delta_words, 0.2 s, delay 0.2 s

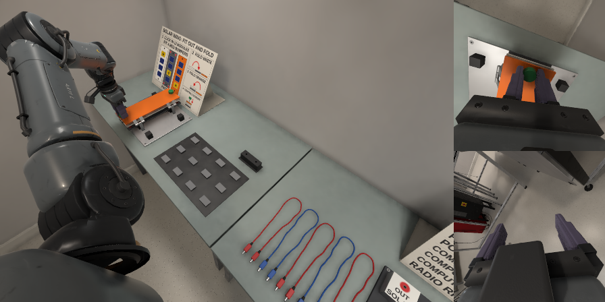R -465 513 -502, -68 59 -44, -13 49 86, 94. L -456 588 672, 0 100 0, -79 0 61, 24. Base. Head 72 52. Camera 1463, 0 78 62, 100 0 0

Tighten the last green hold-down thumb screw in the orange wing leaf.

R right 0 L right 0 cw 43 close 10
